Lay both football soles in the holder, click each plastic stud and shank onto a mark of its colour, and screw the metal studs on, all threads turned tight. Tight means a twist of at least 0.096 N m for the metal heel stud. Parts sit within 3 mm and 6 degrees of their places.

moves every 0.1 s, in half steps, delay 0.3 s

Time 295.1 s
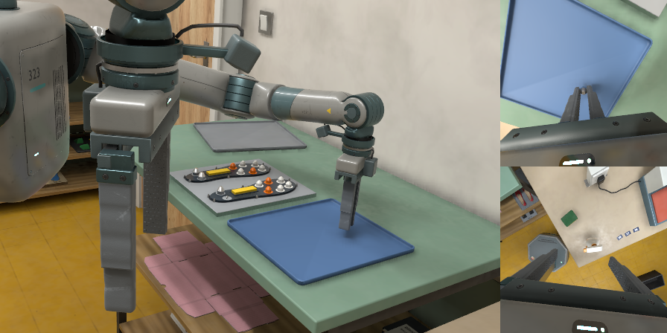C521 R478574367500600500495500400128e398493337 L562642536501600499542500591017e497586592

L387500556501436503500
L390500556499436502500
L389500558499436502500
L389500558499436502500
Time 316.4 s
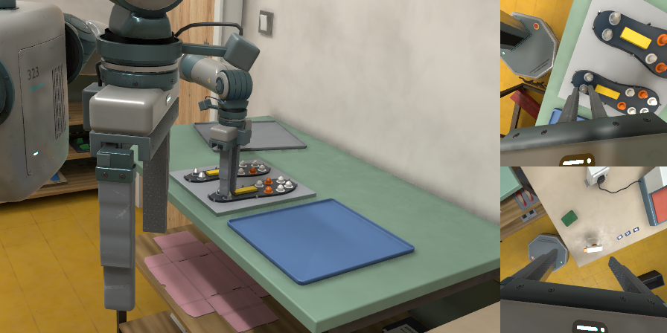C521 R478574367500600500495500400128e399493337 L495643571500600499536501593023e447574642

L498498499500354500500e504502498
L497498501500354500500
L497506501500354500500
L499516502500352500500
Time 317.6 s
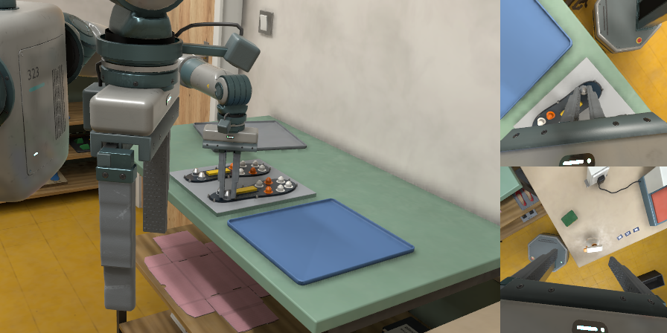C521 R478574367500600500495500400128e399493337 L495646571500600500400500503017e446578641

L498500499500610500500
L498500499500634500500
L497500501500644500500
L497500501500646500500e501490503
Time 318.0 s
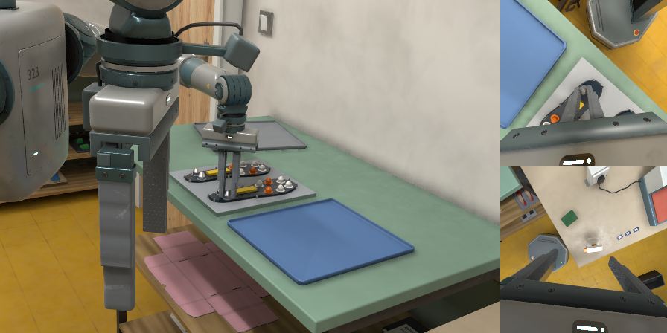C521 R478574367500600500495500400128e399493337 L495646571500600500403500524017e446578641

L497500501500648500500
L497500501500646500500
L497500501500646500500
L497500501500646500500
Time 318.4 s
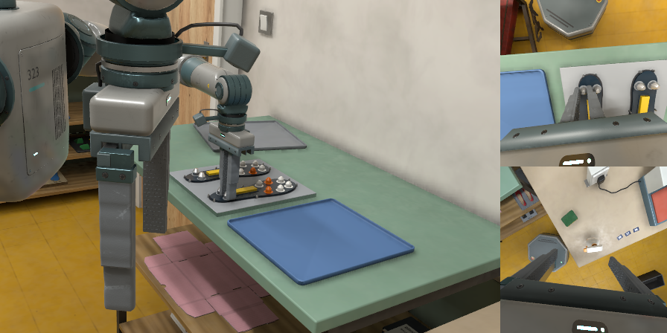C521 R478574367500600500495500400128e399493337 L495646571500600500450500586017e447577641

L497500501500648500500e504490500
L497500501500648500500
L497500501500648500500
L497500501500646500500
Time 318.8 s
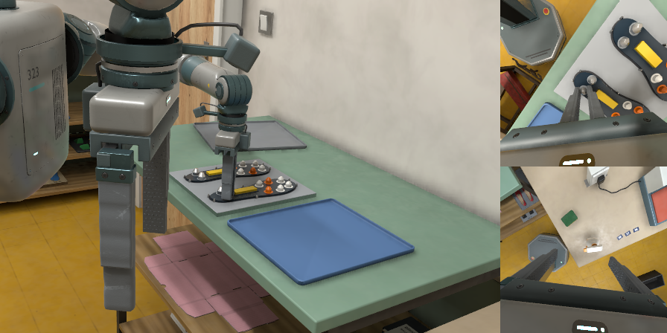C521 R478574367500600500495500400128e399493337 L495646571500600500530500596017e447576641

L497500501500646500500
L497500501500646500500
L497500501500646500500
L497500501500648500500e508488498
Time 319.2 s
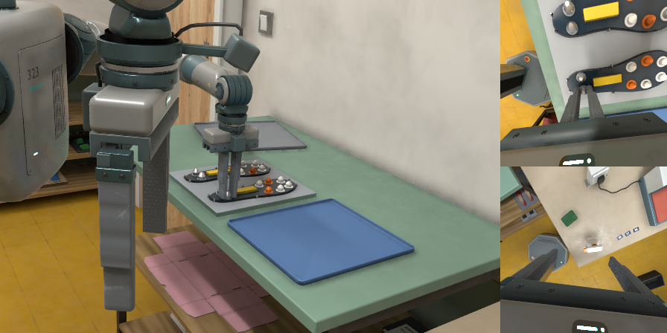C521 R478574367500600500495500400128e399492337 L495646571500600500591500542017e447575641

L497500501500648500500
L499500502500648500500
L499500502500646500500
L499502502500646500500
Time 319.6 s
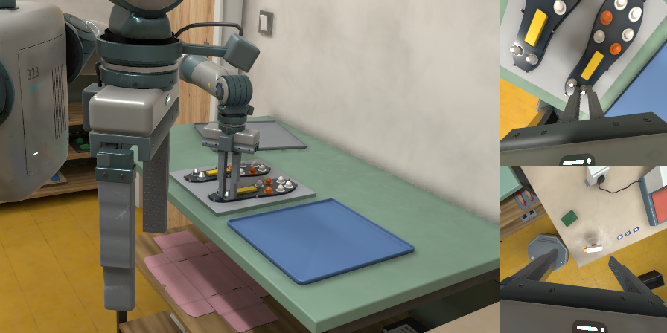C521 R478574367500600500495500400128e399493337 L495646571500600500592500462017e448574641

L499502502500646500500
L499502502500648500500
L499502502500648500500
L499502502500630500500
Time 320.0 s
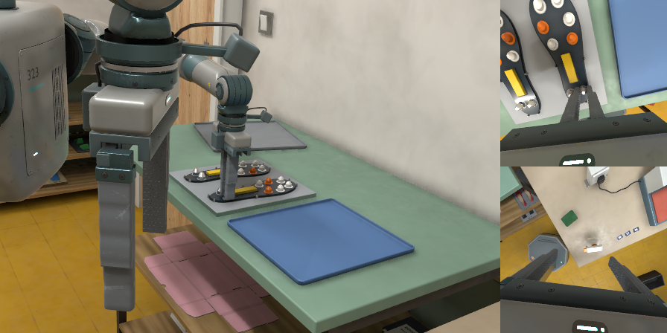C521 R477574367500600500495500400128e399493337 L495646571500600500534500406017e448573642

L499502502500586500500
L499502502500544500500
hold
hold
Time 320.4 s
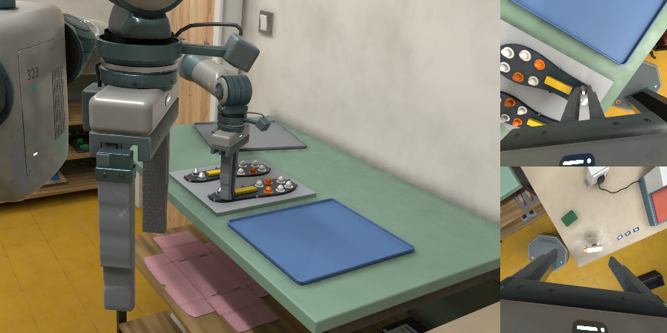C521 R477574367500600500495500400128e399493337 L495646571500600500457500410017e448572642

hold
L500502500500498500510
L500502500500498500506
hold
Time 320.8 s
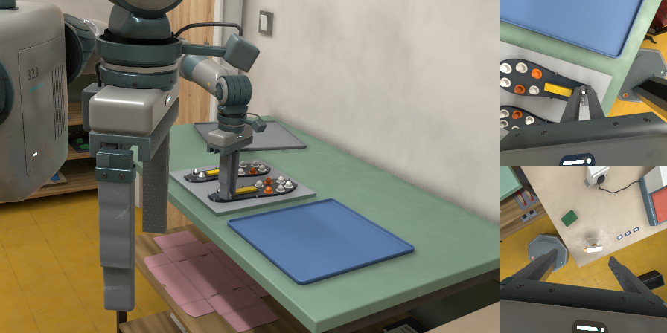C521 R477574367500600500495500400128e399493337 L495646571500600500446500416017e448572642

L497498501
L497498501501496498500
L497488501501462498500
L498478499500418500500e505490499
L498474499500380500500
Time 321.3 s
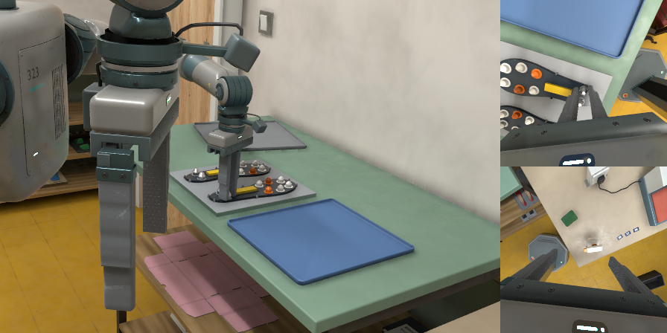C521 R478574367500600500495500400128e399493337 L495646571500600500447500415023e448572641

L497482501500362500500
L497492501500356500500
L497498501500354500500
L500498500500352500500
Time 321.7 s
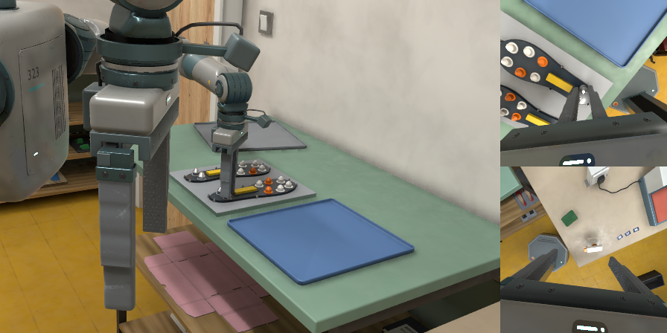C521 R478573367500600500495500400128e399492337 L495644571500600501479501402023e449571642

L498498499500352500500
L498498499500352500500
L498498499500354500500e499498502
L497500501500354500500
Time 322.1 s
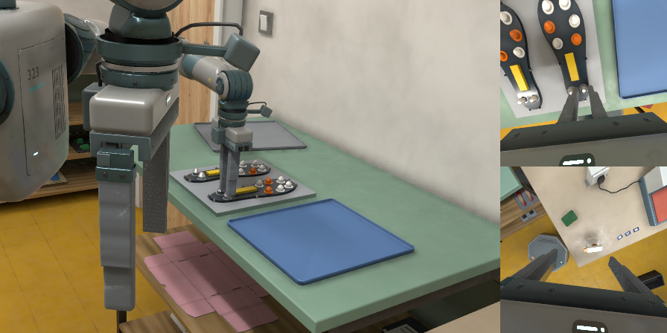C521 R478574367500600500495500400128e399493337 L495643571499600501557501418023e448572642

L499498502501354498500
L497500501500352500500
L498498499500352500500
L498498499500352500500
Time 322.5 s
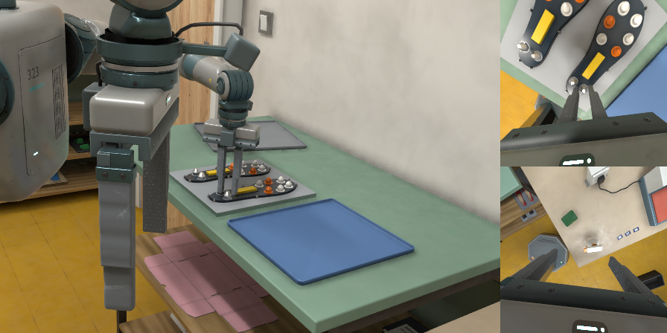C521 R478573367500600500495500400128e399492337 L495643571499600500599501487023e448572641

L498498499501354498500
L498500499501354498500
L500498500501354498500e499502502
L499498502500354500500
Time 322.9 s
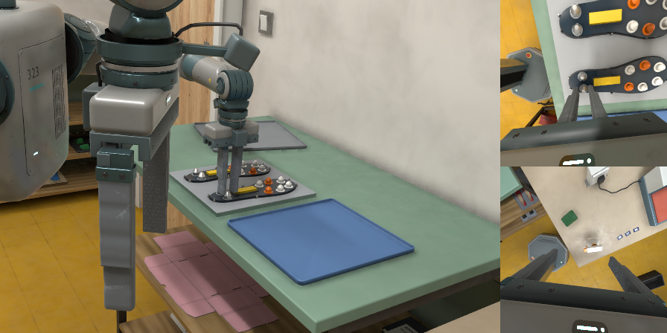C521 R478574367500600500495500400128e399492337 L495643571499600499576501565023e447573642

L499498502500354500500
L497500501500352500500
L498500499500352500500
L498500499500352500500
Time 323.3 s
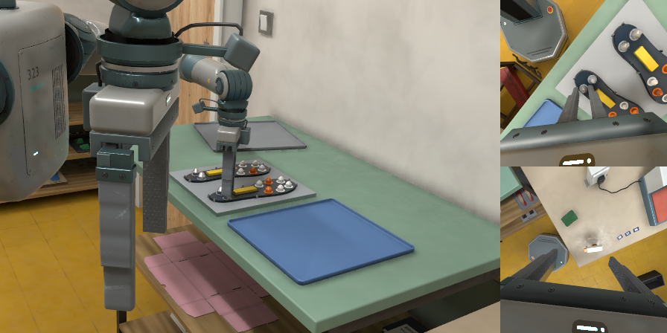C521 R478574367500600500495500400128e399492337 L495643571500600500503500600023e447574642

L500506500501354498500
L499516502500354500500e502508497
L499520502500382500500e501506498
L497514501500426500477e501506498
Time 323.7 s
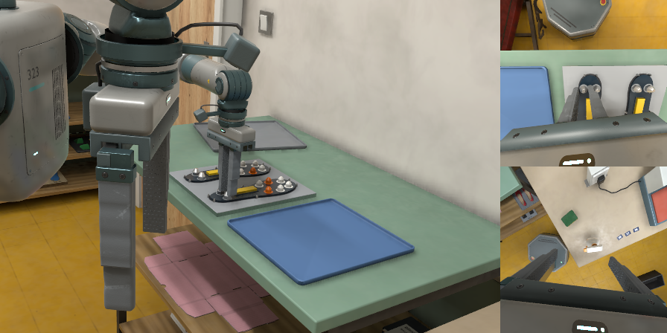C521 R478574367500600500495500400128e399492337 L495643571500600499428501570023e447576641

hold
hold
hold
hold
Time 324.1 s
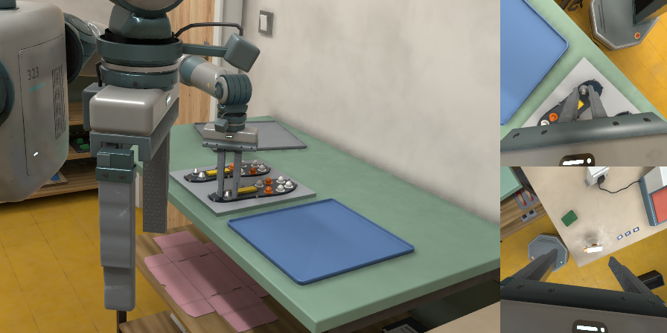C521 R478574367500600500495500400128e399493337 L495645571500600500400500507021e447577641

L498500499500530500500
L498502499500574500500
L498502499500616500500
L498502499500638500500
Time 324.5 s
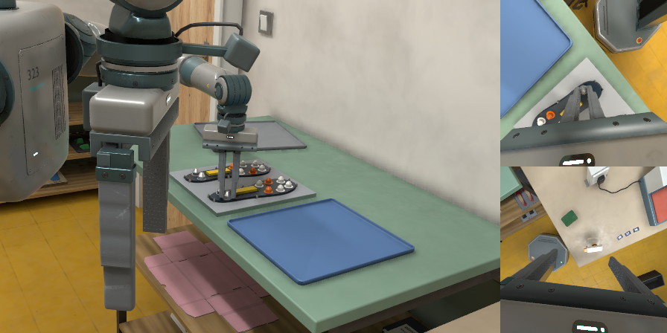C521 R478574367500600500495500400128e399493337 L495646571501600500400501503017e447577641

L498502499500646500500
L498502499500648500500
L497502501500650500500e501490503
L497502501500650500500
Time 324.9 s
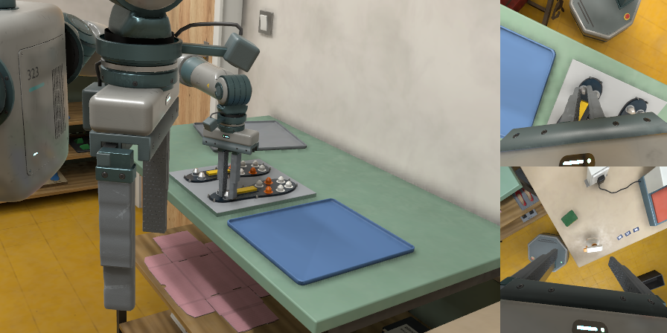C521 R478574367500600500495500400128e399493337 L495646571501600500414500552017e447577641

L497502501500650500500
L497502501500650500500
L497502501500650500500
L497502501500650500500e504490500
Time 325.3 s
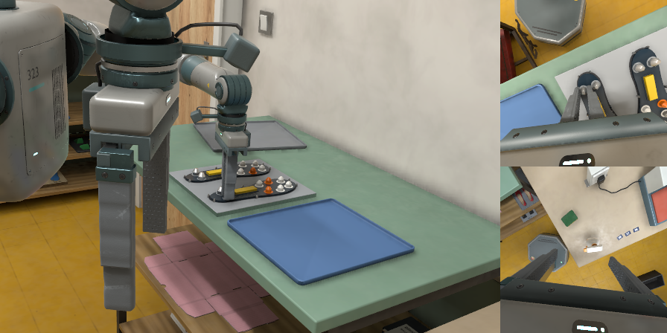C521 R478574367500600500495500400128e399493337 L495646571501600500481500598017e447576641

L497502501500648500500
L497502501500648500500
L497502501500648500500
L497502501500650500500
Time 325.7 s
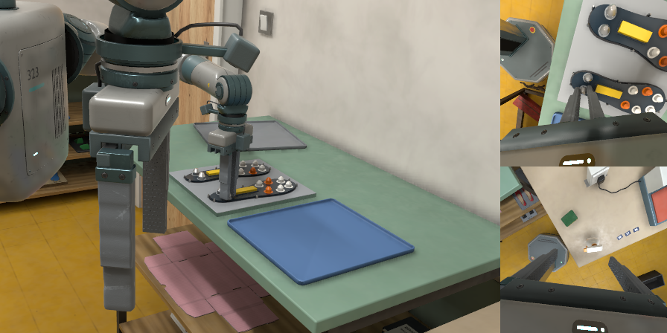C521 R478574367500600500495500400128e399493337 L495646571500600500561500579017e447575641

L497502501500650500500
L497502501500650500500
L497502501500648500500e505492499
L497502501500648500500
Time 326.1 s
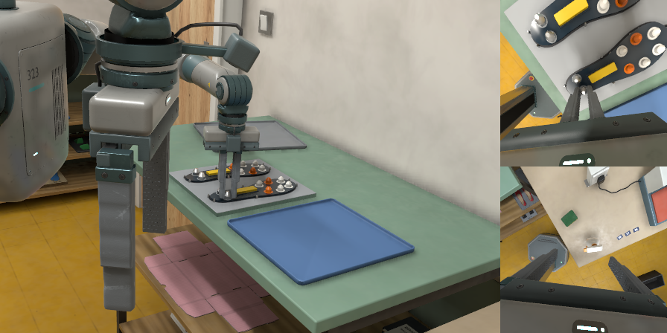C521 R478574367500600500495500400128e399493337 L495646571500600500600500508017e448573641

L499502502500650500500
L499502502500650500500
L499502502500650500500
L499502502500636500500
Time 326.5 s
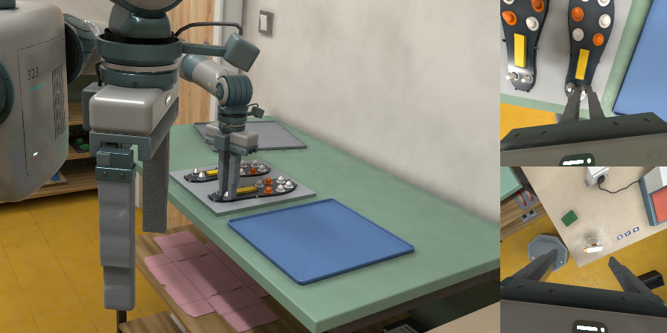C521 R478573367500600500495500400128e399492337 L495646571500600500573500432017e448572641

L499502502500616500500
L499502502500584500500
L499502502500550500500
L497502501
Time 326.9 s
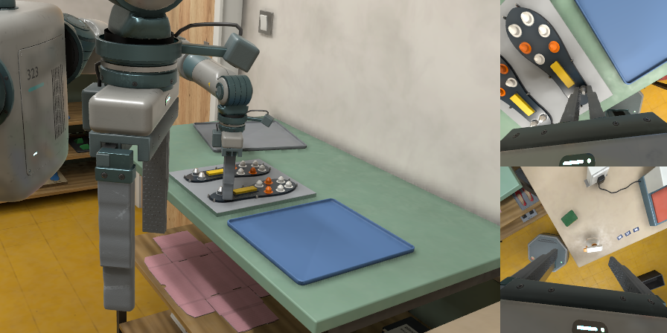C521 R477574367500600500495500400128e399492337 L495646571500600500499500400017e448572641

hold
hold
hold
L497502501500502500510
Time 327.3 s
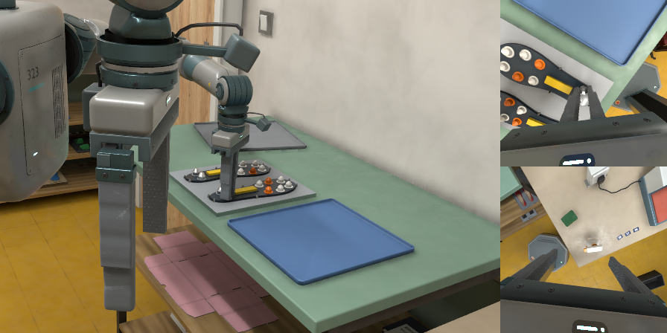C521 R478574367500600500495500400128e399492337 L495646571500600500464500407018e449572641

L497502501500502500505
hold
hold
L498488499
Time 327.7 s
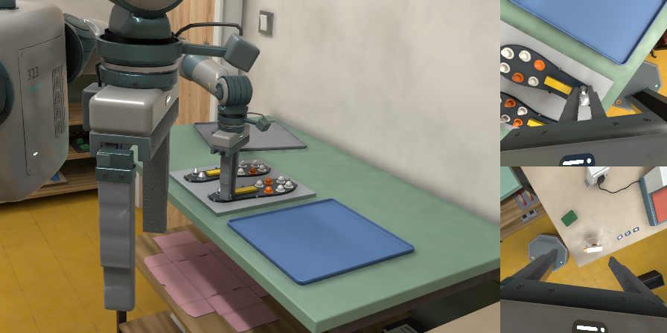C521 R478574367500600500495500400128e399492337 L495646571500600501463500407028e449572641

L498468499
L514440492e519478495
L540414480
L563400465
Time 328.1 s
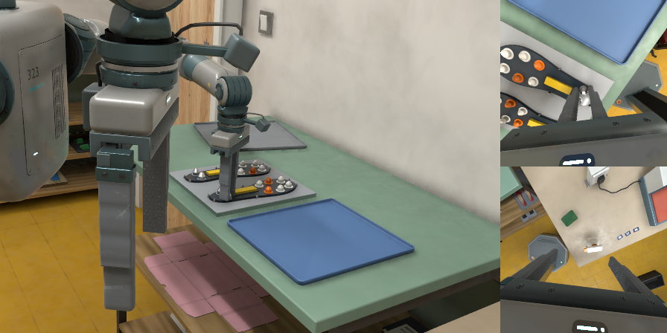C521 R478574367500600500495500400128e399493337 L495646571500600501463501407023e449572641

L577392457
L580398455500500500536
L581410453
L580434455
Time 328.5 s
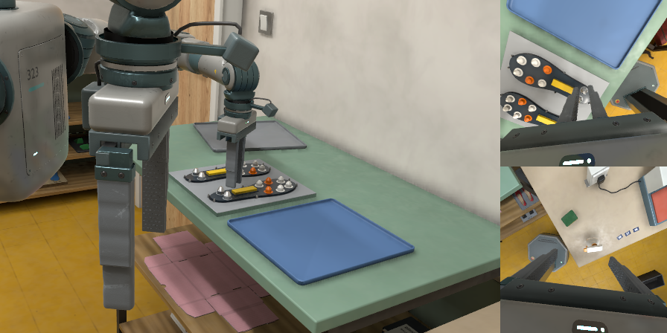C521 R477573367500600500495500400128e399493337 L500634568500600500463500407023e454568639

L580460455
L580482455
L583494454
L583498454e567496438
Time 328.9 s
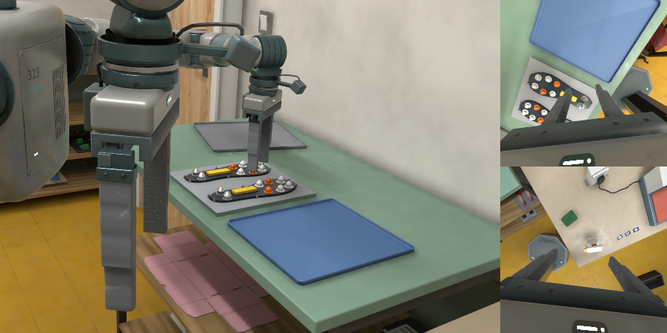C521 R478574367500600500495500400128e399493337 L513619561500600500463500407059e468566631

L581500453e563496437
L582498456
L580498455
L566500463
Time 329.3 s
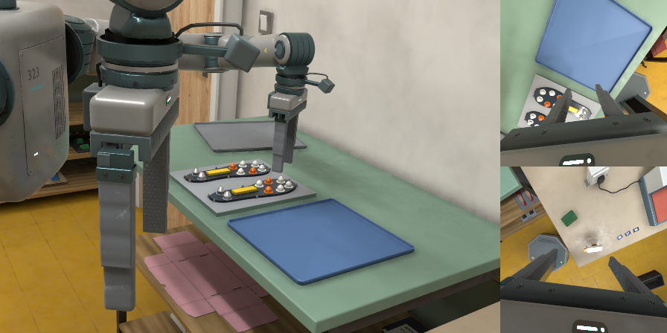C521 R478574367500600500495500400128e399493337 L527617553499600500463500407059e480566621

L542498476
hold
hold
hold
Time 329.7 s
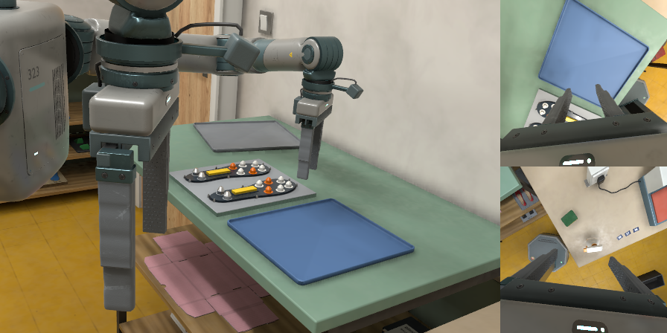C521 R478574367500600500495500400128e399492337 L541617546499600500463500407059e489565611

hold
hold
hold
L499500502
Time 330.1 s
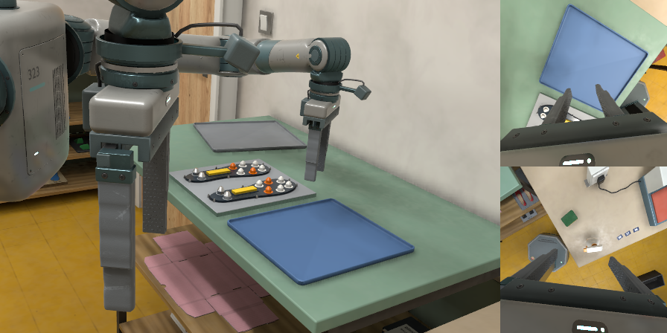C521 R477574367500600500495500400128e399492337 L543617545500600501463500407059e491565609

L498500503
hold
hold
hold
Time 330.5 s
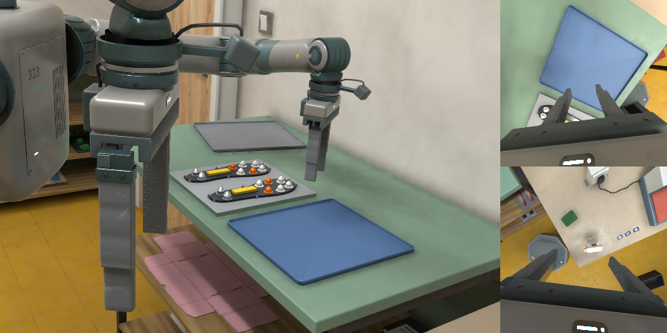C521 R478574367500600500495500400128e399492337 L543617545500600500463500407059e491565609

hold
hold
hold
hold
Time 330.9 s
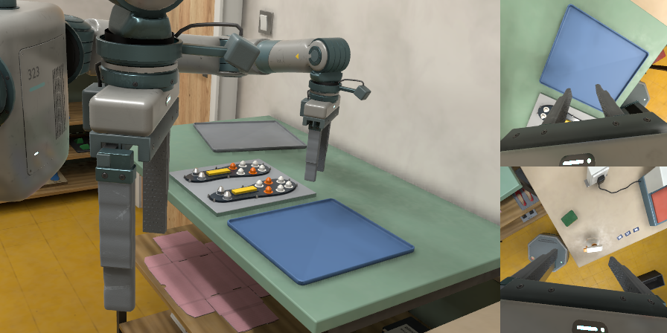C521 R478574367500600500495500400128e399492337 L543617545500600500463500407059e490565610

hold
hold
hold
hold
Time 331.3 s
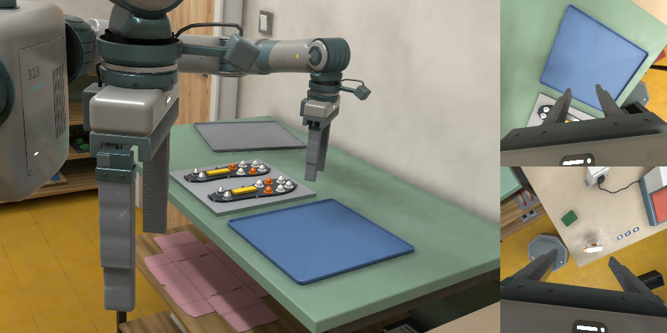C521 R478574367500600500495500400128e399492337 L543617545500600500463500407059e490565610

done
